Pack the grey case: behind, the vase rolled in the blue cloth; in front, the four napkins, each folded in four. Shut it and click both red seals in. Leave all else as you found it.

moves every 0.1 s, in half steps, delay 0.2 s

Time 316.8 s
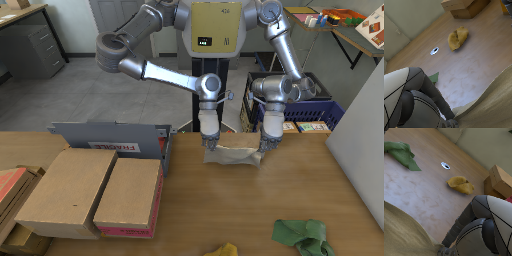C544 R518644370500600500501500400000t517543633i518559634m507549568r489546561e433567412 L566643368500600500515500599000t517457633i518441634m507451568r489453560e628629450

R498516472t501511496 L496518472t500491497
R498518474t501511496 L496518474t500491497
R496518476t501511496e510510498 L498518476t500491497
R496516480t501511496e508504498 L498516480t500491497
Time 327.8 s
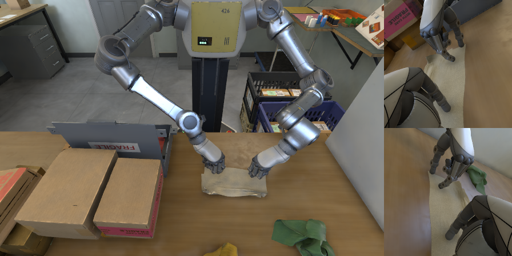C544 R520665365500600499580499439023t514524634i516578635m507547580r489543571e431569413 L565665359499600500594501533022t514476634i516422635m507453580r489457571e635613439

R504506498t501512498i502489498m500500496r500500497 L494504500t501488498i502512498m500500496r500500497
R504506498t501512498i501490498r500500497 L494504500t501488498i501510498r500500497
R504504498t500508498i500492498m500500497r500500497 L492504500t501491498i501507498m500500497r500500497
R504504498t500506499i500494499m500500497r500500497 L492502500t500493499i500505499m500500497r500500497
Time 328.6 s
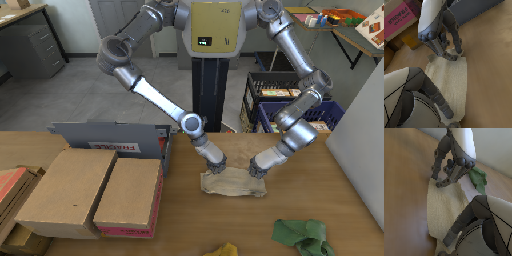C544 R522665363500600500579499439001t517538632i518563633m507547573r489544565e434569413 L563665358499600500594501533000t517462632i518438633m507453572r489457565e634614438

Rt500504499i501496499m500500497r500501497 Lt500496499i500503500m500499497
Rt499501500i500499500m500501498 Lt499499500i500500501r500499498
R500502502t499498501i500502501r500502499 Lt499502501i499498501m500499499r500498499
Rt499497501i499503501m499501501r500501501 Lt499502501i499497501m500499502r500499501
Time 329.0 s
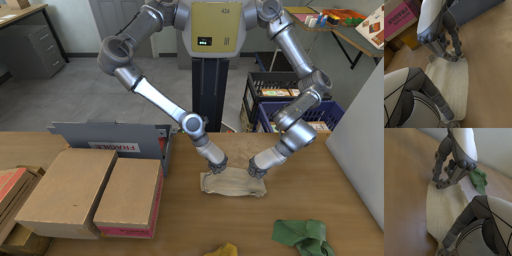C544 R523665363500600499580499439000t517541632i518560633m507548569r489545561e434570412 L562665358499600500594501533000t517460632i518440633m507453568r489455561e633614438

Rt499496502m499500503r500500502 Li499497501m500500503r500500503
Ri499504502m500500504r500499503 Lt499503501i499497501m499500504r500501504
Rt499496502m500499504r500498504 Li499496501m499501504r500501503
Rm500500504 Lt499504501m500500504r500501503
Rt499497501m500500503r500499503 Lm500500503
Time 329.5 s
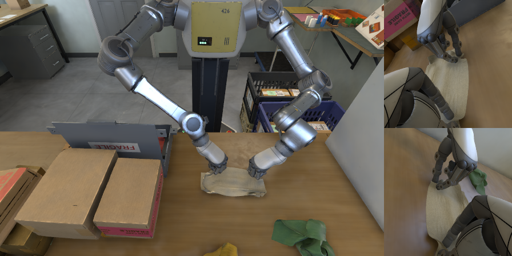C544 R523665363500600499580499439000t517540633i517562634m507548572r489545564e435570412 L562665358499600500594501533000t517460633i517439634m507452572r489455564e633614438

Ri500502501m500500503r500500502 Lm500500503r500501502
Rt500502499i501497499 Lt499499500i500501500
Rt500507498i501492498m500500499r500500499 Lt500494499i501506499m500500499r500500499
R498506502t501511497i502489496m500500497r500500497 Lt500490497i501509497m500500497r500500497
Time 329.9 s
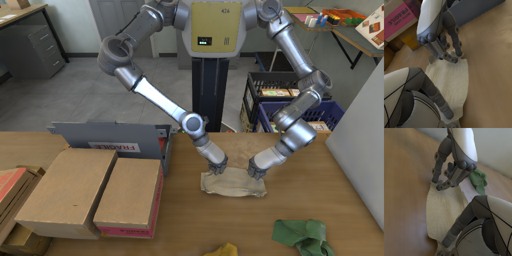C544 R523665363500600499580499439000t517539633i517562635m507547576r489544567e435570412 L562665358499600500594501533000t517461633i517437634m507453576r489456567e633614438

Rt500509497i501492497m500500497 Lt500491497i501508497m500500497
Rt500508497i501492497m500500497r500501497 Lt500492498i501508498m500500497r500499497
Rt500508497m500500497r500501497 Lt500493498i501507498m500500497r500499497
Rt500508497m500500497r500501497 Lt500492498m500500497
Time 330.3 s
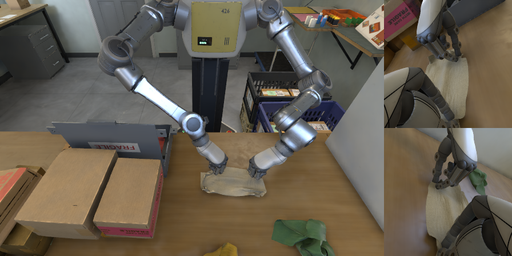C544 R523665363500600499580499439000t517543632i518558634m507547573r489544564e435570412 L562665358499600500594501533000t517458632i518441633m507453574r489456565e633614438

Rt500508497m500500497r500501498 Lt500491497i501508497m500500497r500499498
Rt500508497m500501497 Lt500491497m500499497
Rt500508497r500501499 Lt500491497r499499499
Rt500508497 Lt500491497
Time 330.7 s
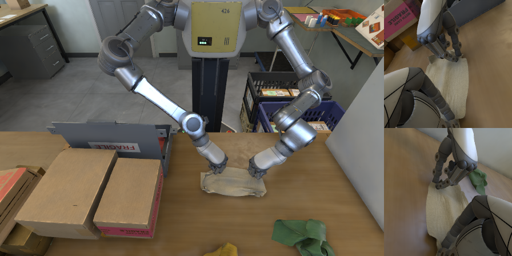C544 R523665363500600499580499439000t517543632i518558633m507548570r489546561e435570412 L562665358499600500594501533000t517458633i518441634m507453570r489455561e633614438

R498502502t500508498 Lt500491497r500499499
R498500502t500508498 L500500502t500491497
R498498502t500508497 L500498502t500491497
R498494500t500509497 L500494500t500491497
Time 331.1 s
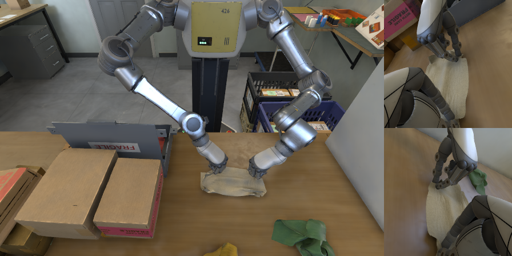C544 R523665363500600499580499439000t517543632i518558634m507548568r489547560e435570412 L562665358499600500594501533000t517458633i518441634m507452568r489453560e633614438

R498490500t500509497 L500488500t500491497
R498486502t500509497 L498484500t500491497
R498484502t500509497 L498484500t500491497
R498486500t500509497 L500486500t500491497
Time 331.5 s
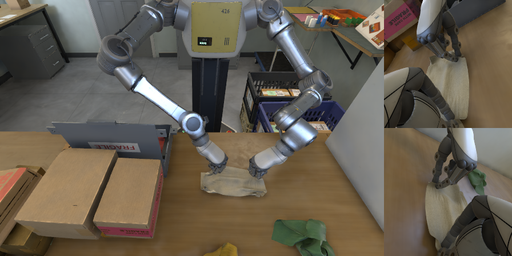C544 R523664363500600500579499439000t517543632i518558634m507548568r489547560e434568412 L562664357499600500594501533000t517457633i518441634m507452568r489453560e633613437

R500490500t500509497 L500490500t500491497
R500494502t500509497 L498492502t500491497
R500496502t500509497 Lt500491497i501509497
Rt500509497 Lt500491497
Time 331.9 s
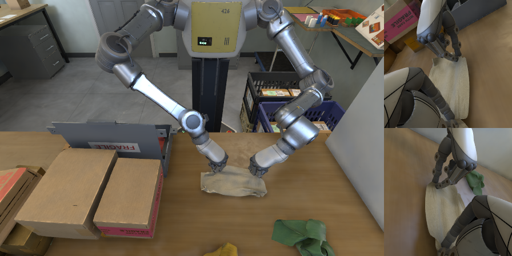C544 R523662362500600499579499439000t517543632i518558634m507548568r489547560e434566412 L562662357499600500594501533000t517457633i518441634m507452568r489453560e634612437

Rt500509497 L500498502t500491497
Rt500509497i501491497 Lt501490497i502509497
Rt500509497 Lt501490497
R498496500t500509497 L500496500t501490497
R498492496t501510497 L500492496t500490496i501510496
R498484492t501510497 L500484492t500490496
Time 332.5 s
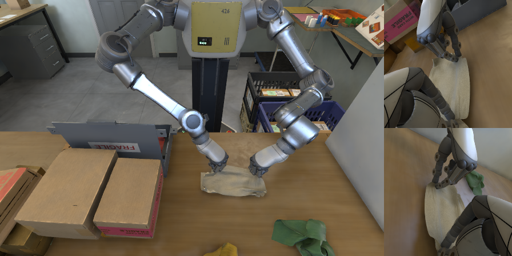C544 R523662362500600500579499439000t517543633i518558634m507548568r489547560e434566412 L562661357499600500594501533000t517457633i518441634m507452568r489453560e634612437

R498478488t501510497i502490497 L500478488t500490496
R498470484t501510496i502490496 L502470484t501490496
R498464482t501510496 L504464482t501490496
R500458484t501511496e520450492 L506458484t501489496
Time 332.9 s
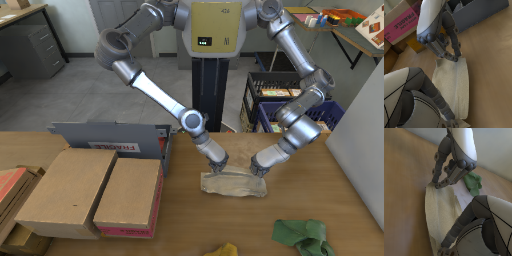C544 R522658360500600500579499439000t517543633i518558634m507548568r489547560e436561411 L562658355499600500594501533000t517457633i518442634m507452568r489453560e633610434

R500456488t501511496e518448494 L506456488t501489497
R502452492t500511496i501489496e518448496 L506452492t501489497
R502448496t500511497e516448498 L508448496t501490496
R504446498t501511496e518442500 L508444496t501490496i502511496
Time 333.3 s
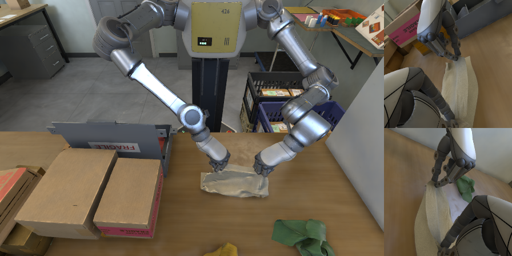C544 R523649356501600499579499439000t517543633i518558634m507548568r489547560e438550410 L563649351499600500594501533000t517457633i518441634m507452568r489453560e634605431

R506440498t501511496 L510440496t501490496
R508438498t501511496i502489496 L510438498t501489496
R508436498t501511496 L510436498t501489496
R508438502t501511496 L508438500t501489496
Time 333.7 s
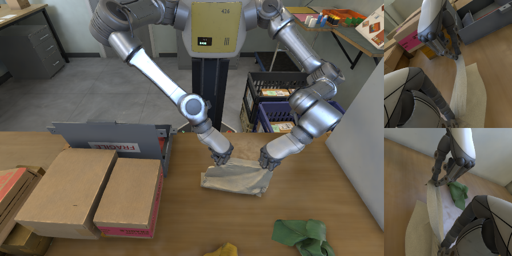C544 R524637355501600499579499439000t517543633i518558634m507548568r489547560e441538411 L565637350499600500594501533000t517457633i518441634m507452568r489453560e636599429

R506440504t501511496 L506438502t501489496
R504440510t501511496 L506440510t501489496
R502438518t501511496 L504438518t501489496
R502438528t501511496e516436520 L506438528t501489496
